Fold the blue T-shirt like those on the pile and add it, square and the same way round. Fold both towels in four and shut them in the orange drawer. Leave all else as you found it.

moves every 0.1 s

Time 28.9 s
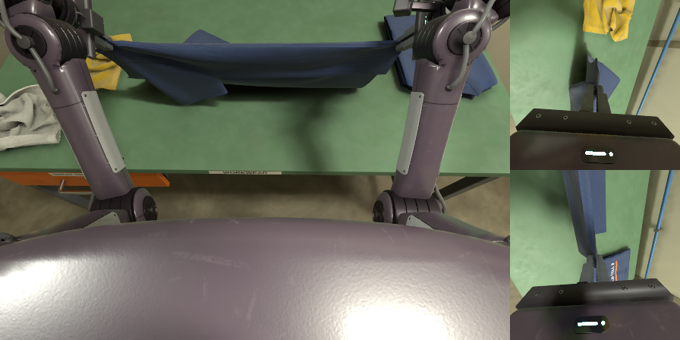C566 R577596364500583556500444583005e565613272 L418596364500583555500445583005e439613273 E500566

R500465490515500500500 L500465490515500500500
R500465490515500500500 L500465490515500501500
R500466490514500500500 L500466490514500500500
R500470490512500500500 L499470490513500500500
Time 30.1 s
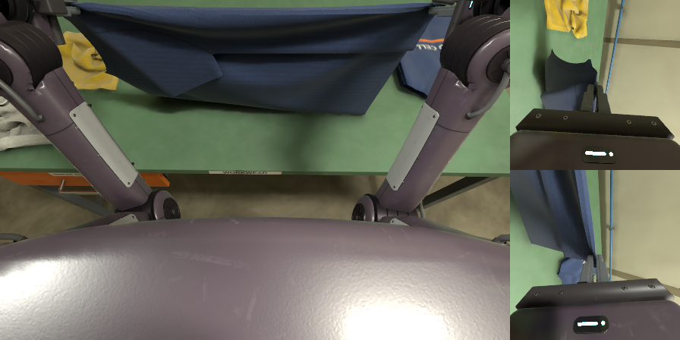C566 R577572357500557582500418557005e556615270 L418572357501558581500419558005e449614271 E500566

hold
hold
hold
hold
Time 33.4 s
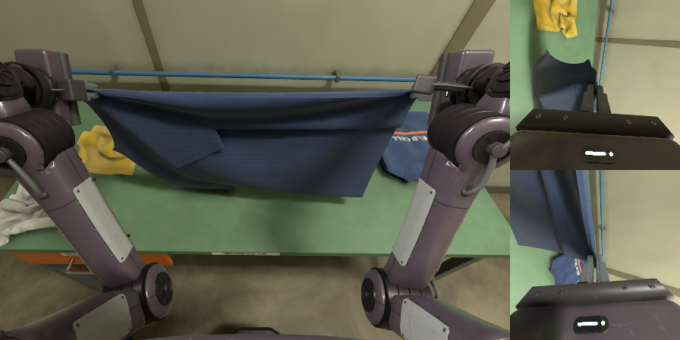C552 R577576353500558582500418558005e557620268 L418576354501558581500419558005e448619269 E500552

R500478499e499479501 L500478498e500479500
R500478499e499479501 L500478499e500479500
R500478499e500479501 L500478499e500479501
R500480498e499480500 L499479499e500480500
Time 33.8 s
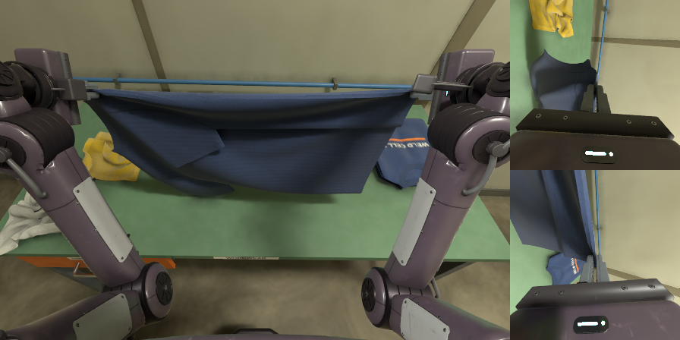C552 R577575354500558582500418558005e557620268 L418575354500558581500419558005e448619269 E500552

R500480498e498480500 L499480498e500480499
R500478498e499479501 L500479498e500480500
R500478499e499479501 L500478498e500480500
R500478499e499479501 L500478499e500479501
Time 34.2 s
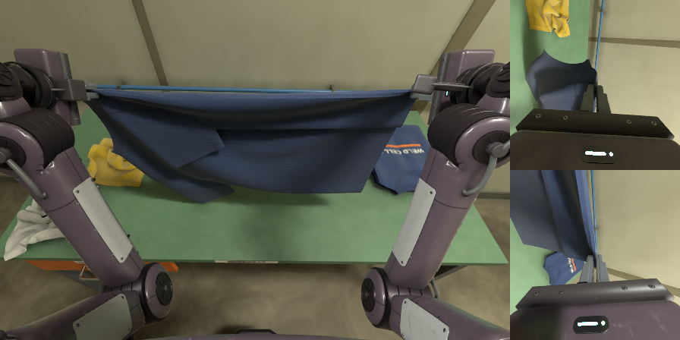C552 R577575354500558582500418558005e557620268 L418575354500558581500419558005e448619269 E500552

R500479499e499479500 L500479499e500480500
R500479498e499479501 L499479499e500479500
R500480498e498479500 L499479498e501480499
R500483498e495481498 L500483498e503481497
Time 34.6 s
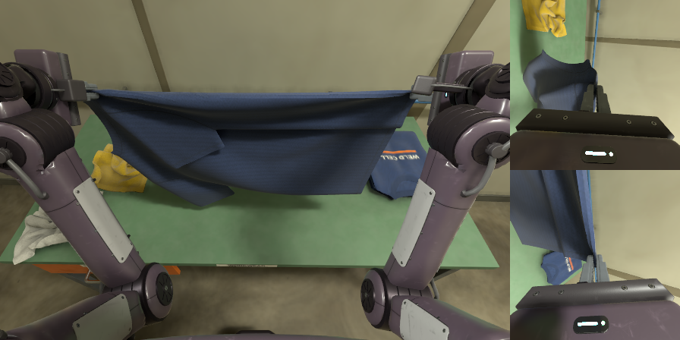C552 R577576353500558582500418558005e557620267 L418576354500558581500419558005e448619269 E500552

R500488498e495485497 L500488498e504485496
R500493499e497492499 Le502492498
Re499498501 L500498499
R501499499
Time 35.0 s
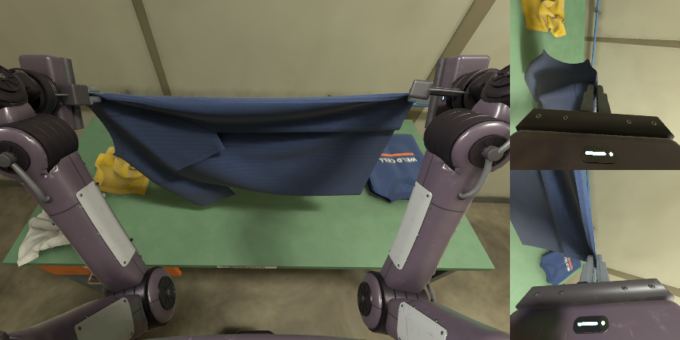C552 R577577354500557582500418557005e555620266 L418578354501558581500419558005e450619268 E500552

hold
hold
hold
hold
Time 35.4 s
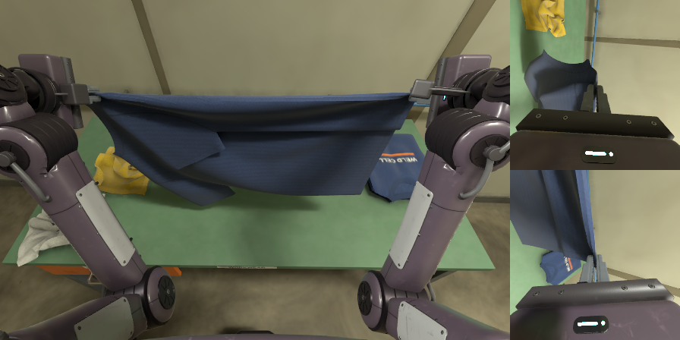C552 R577577353500557582500418557005e555620266 L418577354501558581500419558005e449619267 E500552

hold
hold
hold
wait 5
B496500500
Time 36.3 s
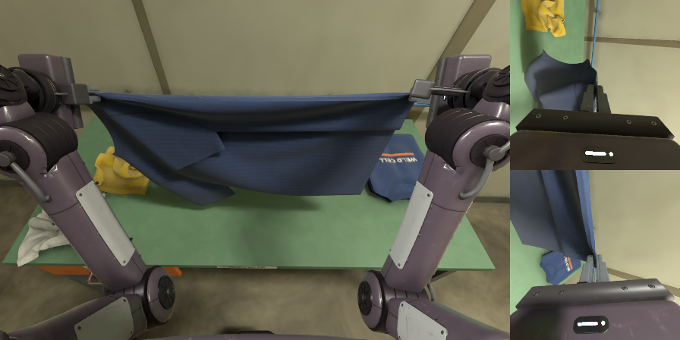C552 R577577353500558582500418558005e555620266 L418577354501558581500419558005e449619268 E500552

B485500500
B471500500
B458500500
B448500500
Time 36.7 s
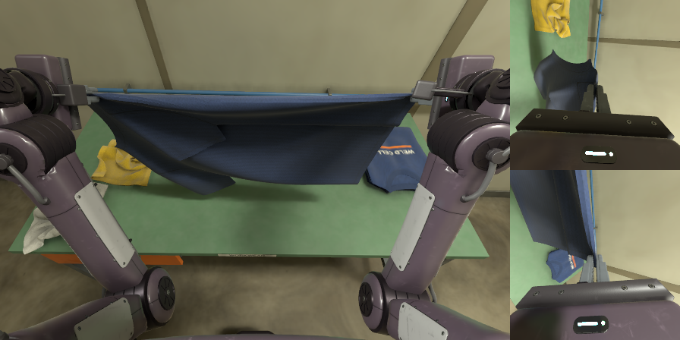C553 R577577352500558582500418558005e556620266 L418577352501558581500419558005e450618268 E500552

B443500500
B441500500
B444500500
B451500499
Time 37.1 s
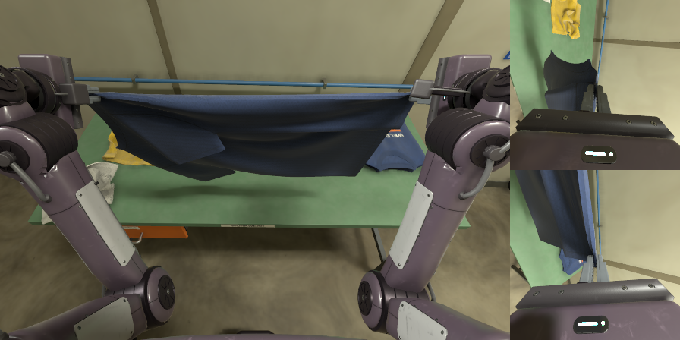C552 R577577354500557582500418557005e555620271 L418577354501558581500419558005e449619272 E500552

B462500499
B474500500
B487500501
L499500502
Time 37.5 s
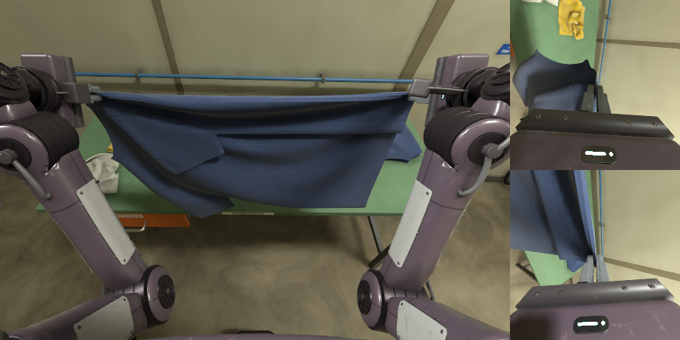C552 R577577355500557582500418557005e555620269 L418577355501558581500419558005e449619270 E500552

hold
hold
hold
hold
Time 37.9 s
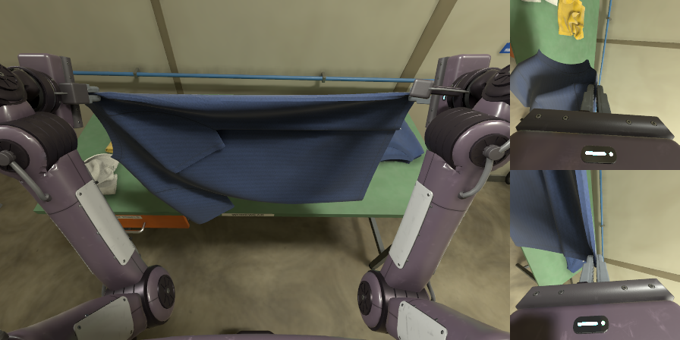C552 R577577353500558582500418558005e555619265 L418577353501558581500419558005e449618267 E500552

hold
hold
hold
hold
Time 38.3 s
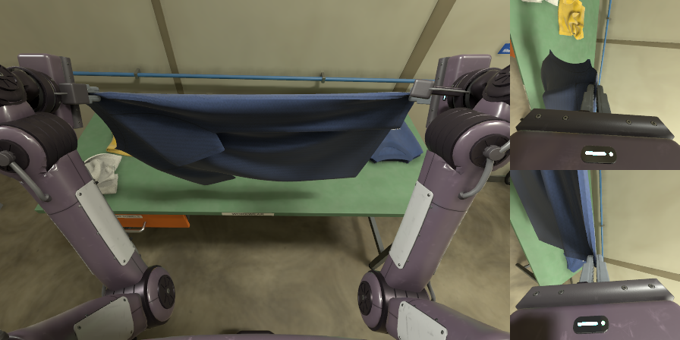C552 R577577354500557582500418557005e555620267 L418577354501558581500419558005e449619268 E500552

hold
hold
hold
hold
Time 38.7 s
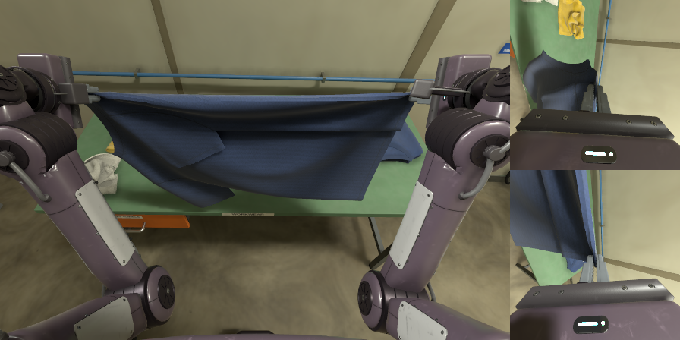C552 R577577353500557582500418557005e555620266 L418577354501558581500419558005e449618268 E500552

R500501498 L500501498
R500505499e499505501 L500505499e500505501
R500509499e500510502 L500509499e499510502
R500513499e501514502 L500513499e498515502
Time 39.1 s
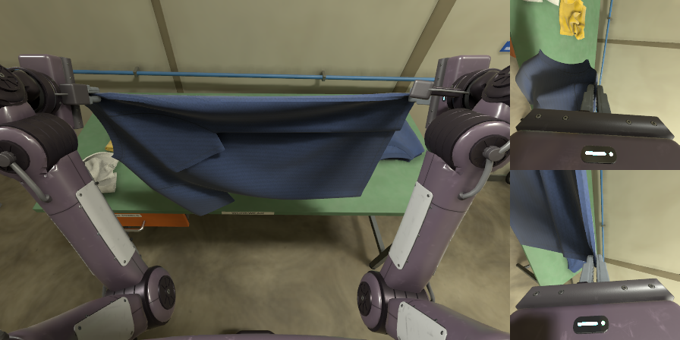C552 R577577354500558582500418558005e555619266 L418577354501558581500419558005e450618268 E500552

R500517499e500517501 L499517499e499518501
R500521498e498520500 L499522498e501520499
R500525498e494522498 L500525498e504521497
R500524498e495521498 L500523498e503521498
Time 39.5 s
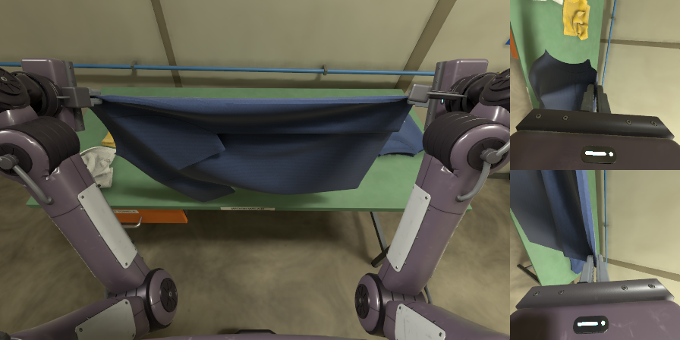C552 R577579353500558582500418558005e554619265 L418579354501558581500419558005e451618267 E500552

R500520498e499520501 L500520498e500520500
R500518499e501519502 L500519499e499520501
R500518499e500519502 L500519499e499520501
R500518499e500519502 L499518499e498519502
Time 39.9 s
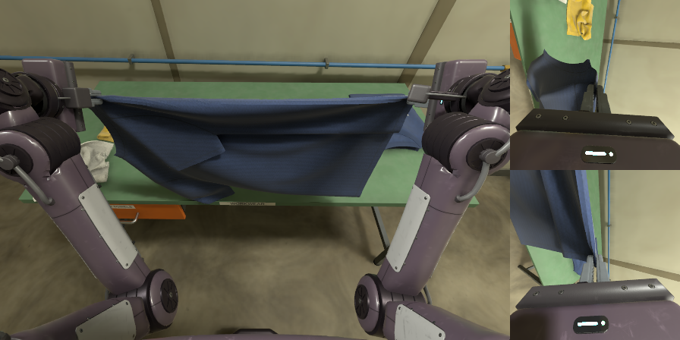C552 R577579354500558582500418558005e554619265 L418579354501558581500419558005e451618266 E500552

R500519498e500519501 L499519498e499519501
R500518498e500519502 L500519498e500519501
R500519498e499520502 L500519498e500520501
R500518499e500520502 L500518499e498520502
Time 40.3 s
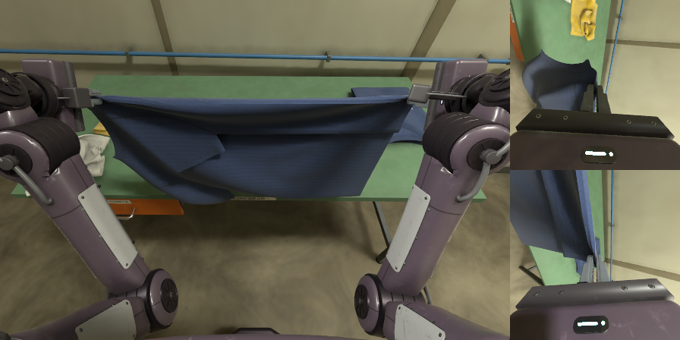C552 R577579353500558582500418558005e554619265 L418579354501558581500419558005e451618267 E500552

R500519499e500520502 L500519499e499520501
R500520499e499520501 L500521499e500520500
R500519499e500520501 L499519498e499520501
R500519498e500519501 L500518498e499519502
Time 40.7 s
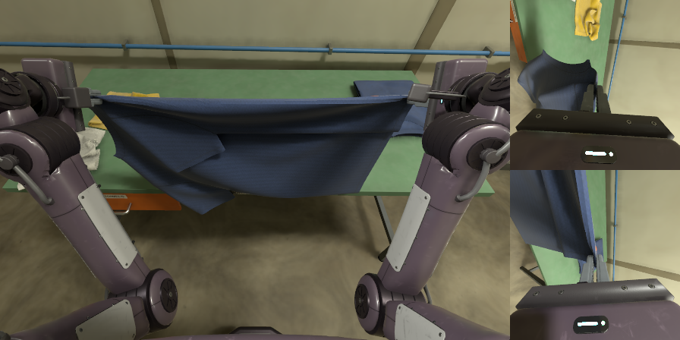C552 R577579354500557582500418557005e554619265 L418579354501558581500419558005e451618267 E500552

R500519498e500520501 L500519499e499520501
R500519499e500520502 L500519499e499520501
R500519499e500520502 L499520499e499520501
R500520499e500520501 L499520499e499520501
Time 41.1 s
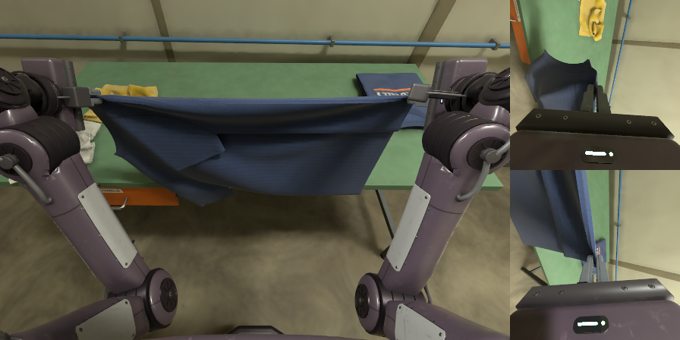C552 R577579354500557582500418557005e554619266 L418579354501558581500419558005e451618267 E500552

R500520498e499520501 L500520498e500520500
R500519498e499519501 L500519498e500520501
R500519498e500520501 L500519499e499520501
R500517499e502519503 L500517499e497519503
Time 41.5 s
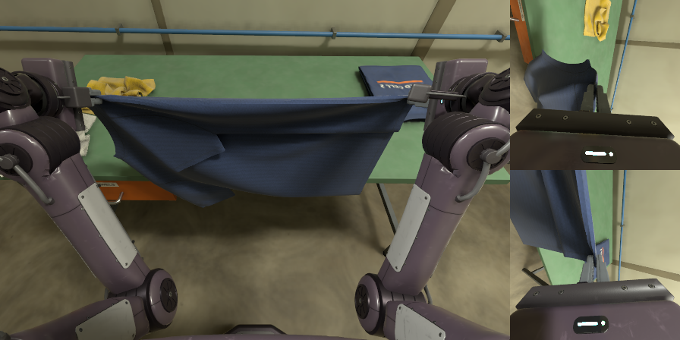C552 R577579353500557582500418557005e554619266 L418579354501558581500419558005e451618267 E500552

R500513499e505517506 L500513499e495518506
R500508499e503512505 L499508499e496512504
R501504499e500505502 L499504498e499505502
hold
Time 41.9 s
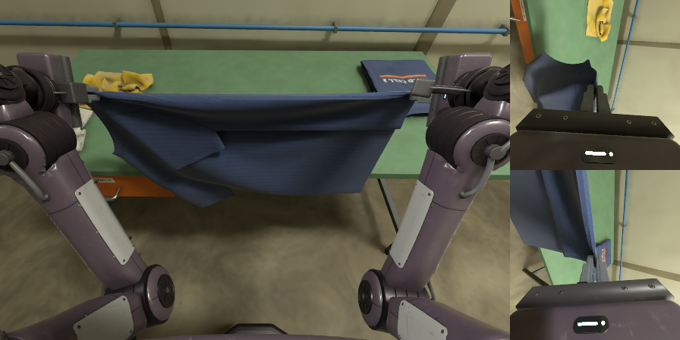C552 R577577354500557582500418557005e556619267 L418577354500558581500419558005e449618268 E500552

R500500498 L500500498
hold
hold
hold
hold
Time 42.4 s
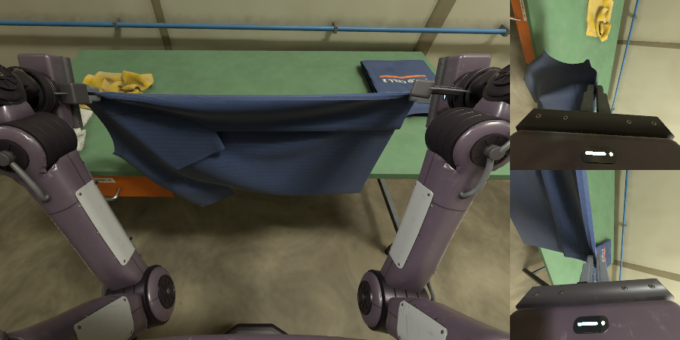C552 R577577354500557582500418557005e555620267 L418577354501558581500419558005e450618268 E500552

hold
hold
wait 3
R500504498499500500500 L500504498499500500500
R500510498497500500500 L500510498497500500500
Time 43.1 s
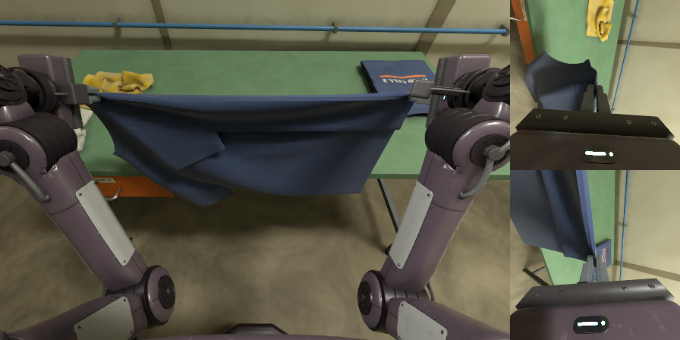C552 R577578353500558581500419558005e555620266 L418578354501559581500419559005e450619268 E500552

R500516497494500500500 L500515498495500500500
R501520497493500500500 L500520497493500500500
R501526497491500500500 L500527497491500500500
R500531496490500500500 L499531496490499500500
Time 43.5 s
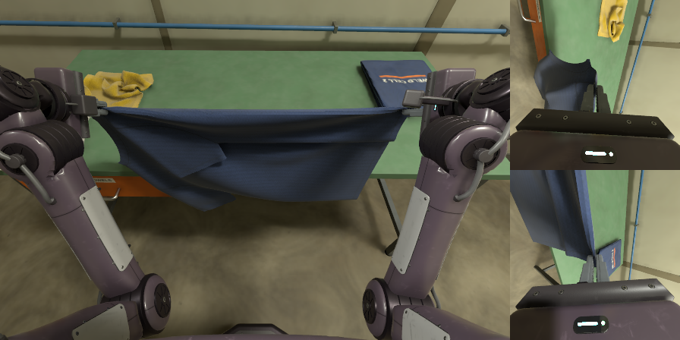C552 R577587353500567574500426567005e558621263 L418587353501567574500426567005e447621264 E500552

R500532496489500500500 L500532496489499500500
R500532495489500500500 L500532496489500500500
R500532495489500500500 L500532496489500500500
R500532496489500500500 L500532495489500500500
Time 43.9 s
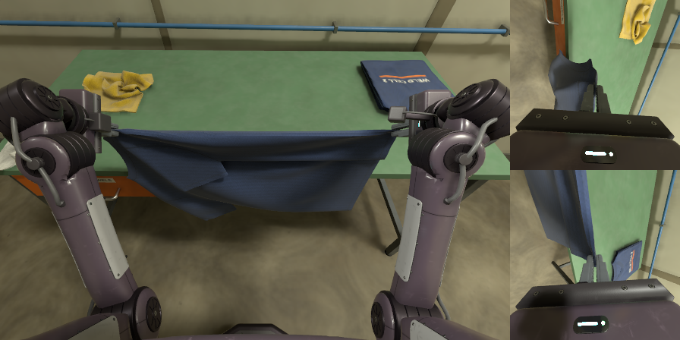C552 R577602351500578562500438578005e561623259 L418602352500579562500438579005e444623260 E500552

R501527496490501500500 L500528496491500500500
R501522496492501500500 L500522496493500500500
R500516497494500500500 L500516497494500500500
R500511498496500500500 L500511497496500500500
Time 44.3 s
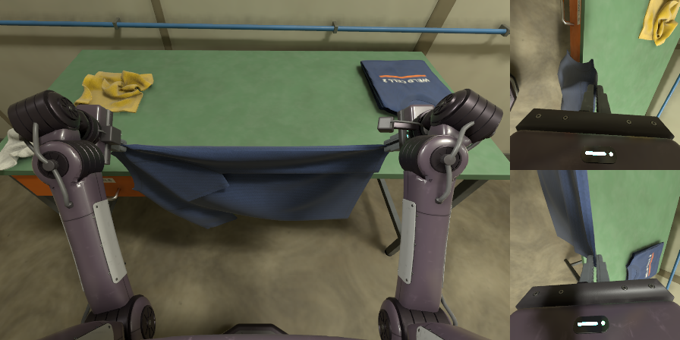C552 R577613350500586552500448586005e563623257 L418613351500586552500448586005e442624257 E500552

R500505498498500500500 L500505498498500500500
R500501498
hold
hold
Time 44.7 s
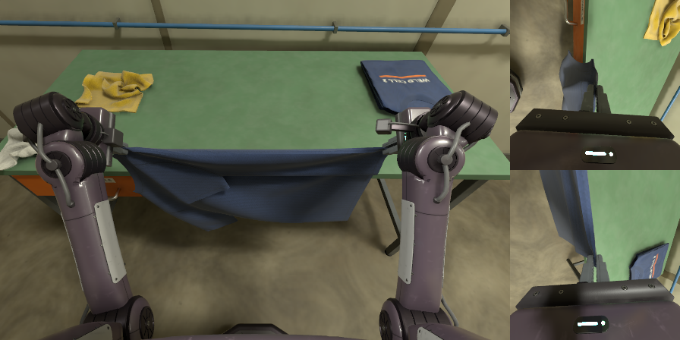C552 R577614350500587550500450587005e563623256 L418614350500587550500450587005e441624257 E500552

hold
hold
hold
B502500500
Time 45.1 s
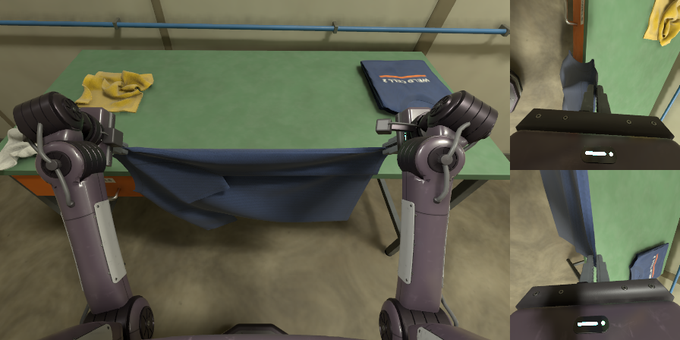C552 R577614350500587550500450587005e563623256 L418614350500587550500450587005e441624257 E500552

B506500500
B513500500
B520500500
B527500500
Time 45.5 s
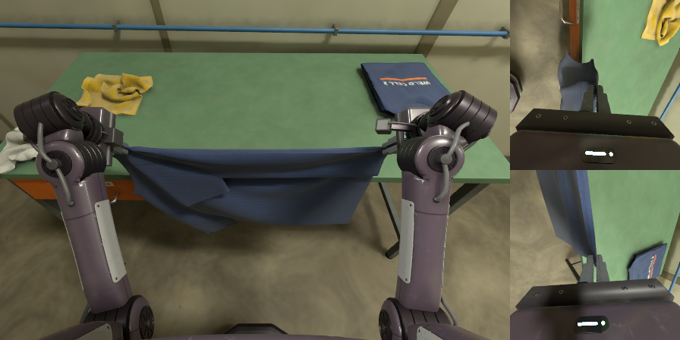C552 R577614351500587550500450587005e563623258 L418614351500586550500450586005e441624258 E500552

B532500500
B537500501
B542500501
B545500500
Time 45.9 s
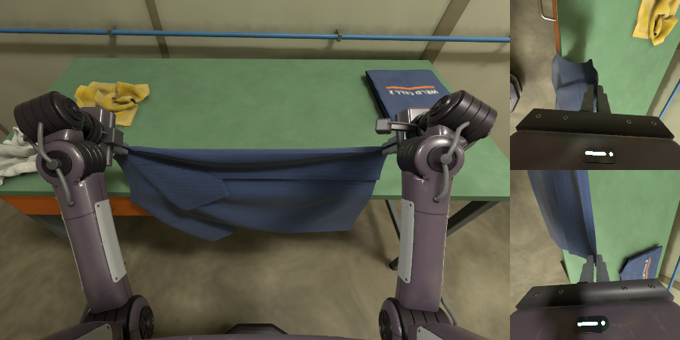C552 R577614350500587550500450587005e563623257 L418614351500587550500450587005e441624258 E500552

B548499500
B551499500
B553500500
B554500500
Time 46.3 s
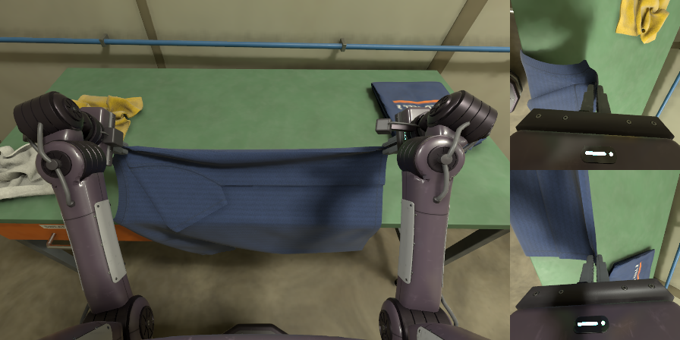C552 R577614350500587550500450587005e563623257 L418614351500587550500450587005e441624257 E500552

B554500501
L499499499 B553500501
B551500500
B549500500
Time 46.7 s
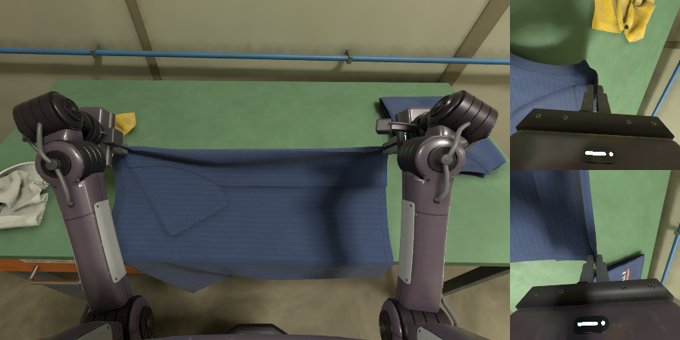C552 R577614350500587550500450587005e563623256 L418614350500587550500450587005e441624257 E500552

B545500500
B541500501
B537500501
B533500500
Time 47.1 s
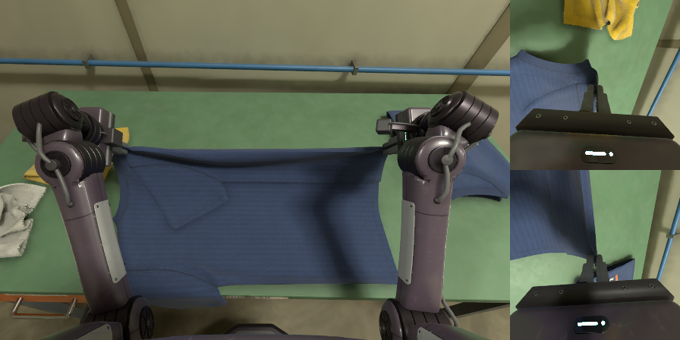C552 R577614350500587550500450587005e563623256 L418614350500587550500450587005e441624257 E500552

B527500500
B521500500
B514499500
B507500500
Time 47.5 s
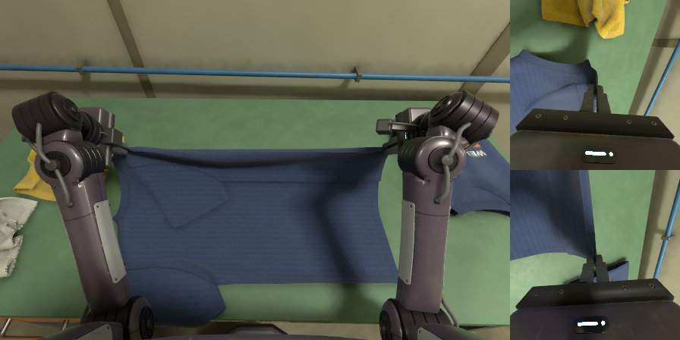C552 R577614349500587550500450587005e563623255 L418614350500587550500450587005e442624256 E500552

hold
hold
hold
hold
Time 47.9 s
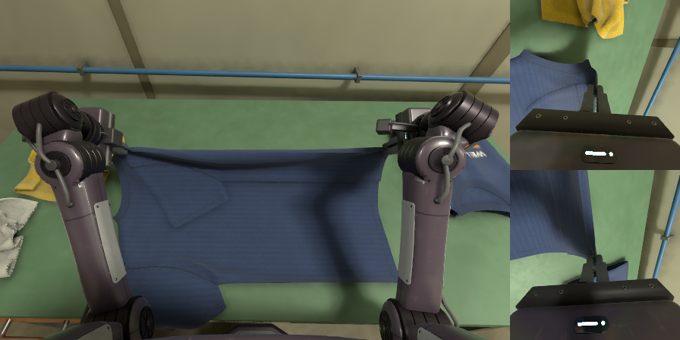C552 R577614350500587550500450587005e563623257 L418614350500587550500450587005e441624257 E500552

hold
hold
hold
hold
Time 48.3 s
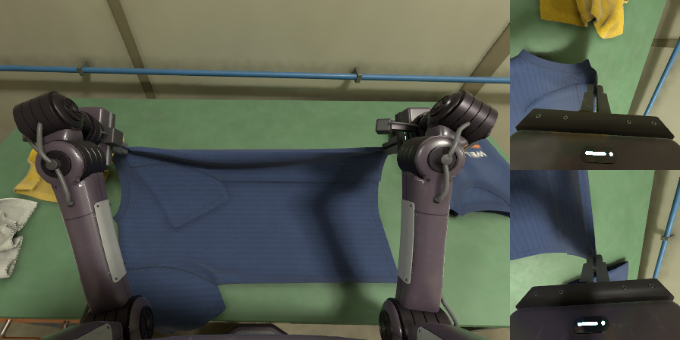C552 R577614350500587550500450587005e563623256 L418614350500587550500450587005e441624257 E500552

hold
hold
hold
hold
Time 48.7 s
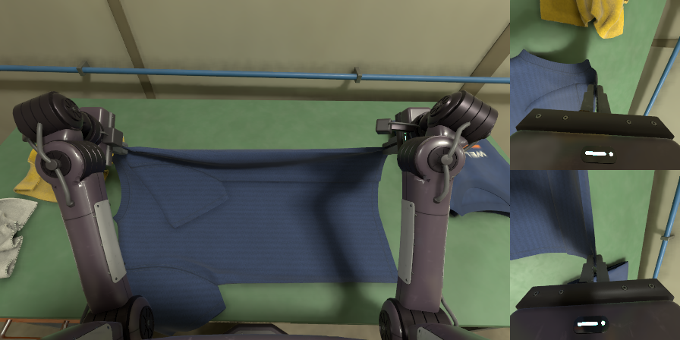C552 R577614350500587550500450587005e563623257 L418614350500587550500450587005e441624257 E500552

hold
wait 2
R500502502499500500500 L500502502499500500500
R500504505498500500500 L500504505498500500500
R501507508497500500500 L500507509497500500500
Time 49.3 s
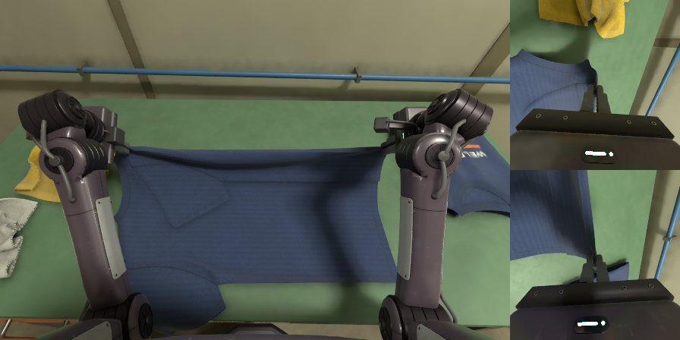C552 R577616352500588548500452588005e563623258 L418615352500588548500452588005e441623258 E500552

R501510511496500500500 L500509512496500500500
R501512514495500500500 L501512515495500500500
R501514516494500500500 L501514517494500500500
R501515517494500500500 L501516517493500501500
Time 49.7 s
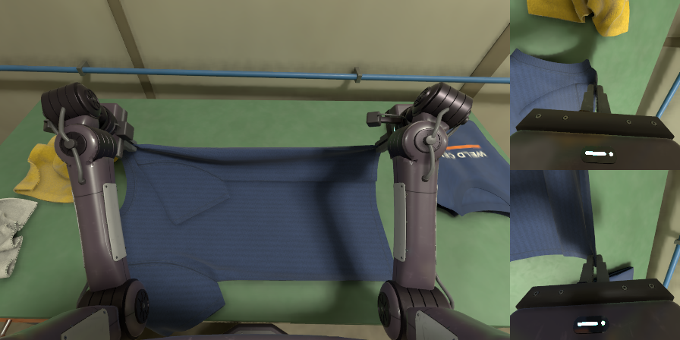C552 R578622359500592540500460592005e563621263 L418622360500592540500460592005e438621263 E500552

R501515517494500499500 L501516517494500501500
R501516517493500499500 L501516517494500500500
R501516517493501500500 L501515517494500500500
R501516516494500500500 L501516517493500500500
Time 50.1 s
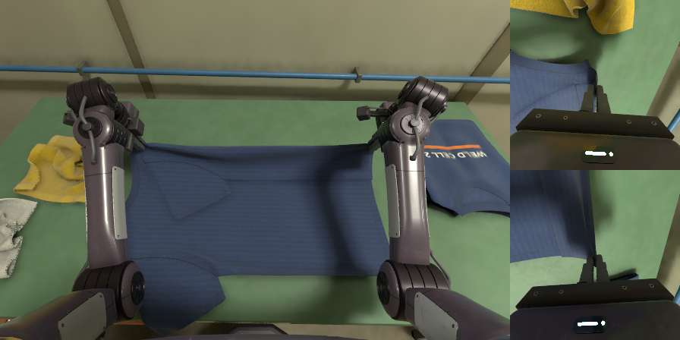C552 R578629367500595530501470595005e564616271 L419629368500595530500470595005e436617270 E500552

R501516516494500500500 L501517517493500500500
R501516516494500500500 L501517516494500500500
R501517516493500500500 L501517516493500500500
R501518516493500500500 L501517516493500500500
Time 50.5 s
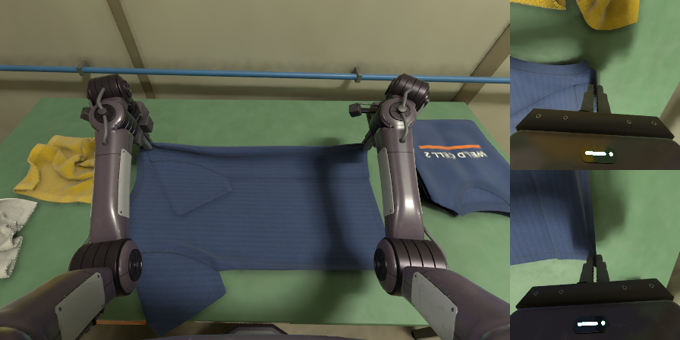C552 R579638374500598519501481598005e563611279 L420637375500598519500481598005e435612278 E500552

R501517516493500500500 L501517516493500500500
R501516515493500500500 L500517515493500500500
R501515516494500500500 L500515515494500500500
R501513514495500500500 L501513514495500500500
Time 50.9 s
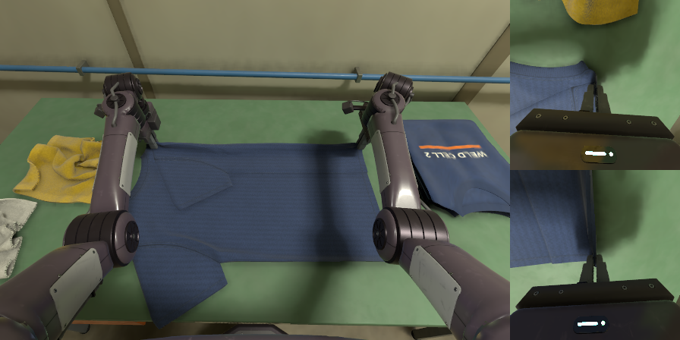C552 R579645382500600509501491600005e562602288 L420645383500600509500491600005e434603287 E500552

R500510511496500500500 L501510512496500500500
R500507508497500500500 L500507508497500500500
R500504505498500500500 L500504505498500500500
R500501501499500500500
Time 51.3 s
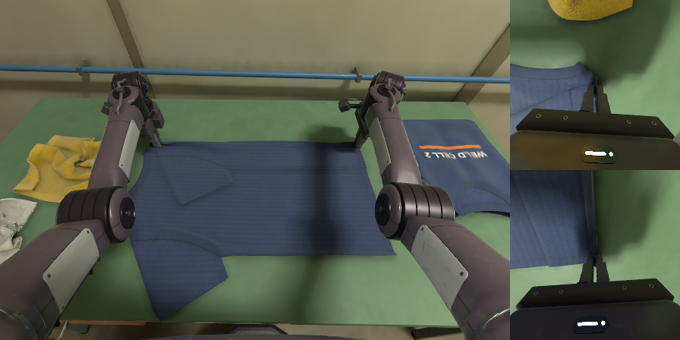C552 R579649385500600504500496600005e561593294 L420649386500600504500496600005e433594294 E500552

hold
hold
hold
hold
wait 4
